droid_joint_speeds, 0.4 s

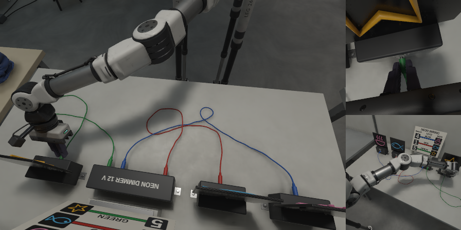R joints 19 91 106 50 -74 -71 104, 836 -462 51, 46 1 -89, 2 -100 0, 11. Torso joints 633. Base. Camera 930 -27 626, -45 -12 -89, -15 99 -5

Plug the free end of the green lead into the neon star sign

[0.03, -0.01, -0.01, -0.08, 0.00, 0.01, 0.05, 1.00, 0.000, 0.000, 0.000, 0.000]
